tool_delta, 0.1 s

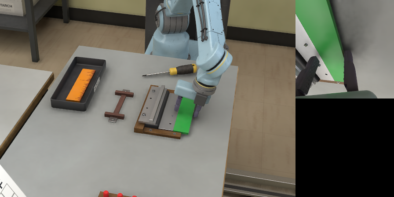R 164 883 1195, -20 98 4, 96 21 -19, 49. Camera 903, 1 57 82, 100 -3 0

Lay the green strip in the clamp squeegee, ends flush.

R501500487500500500500
